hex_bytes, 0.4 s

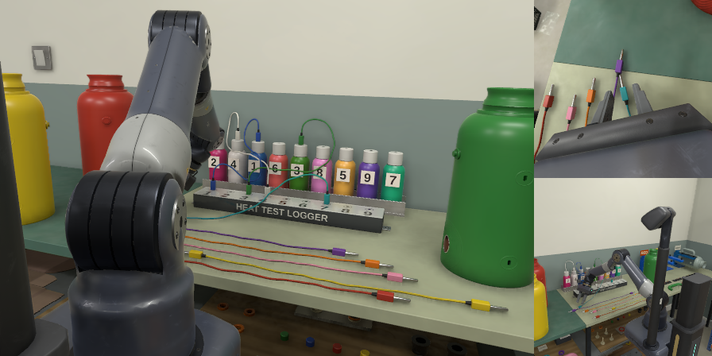R -276 329 993, -58 81 -6, -10 0 100, 36. Base. Camera 375, 1 25 97, 100 -2 0

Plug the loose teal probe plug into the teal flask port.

8027FD80F800800800ACF800800800
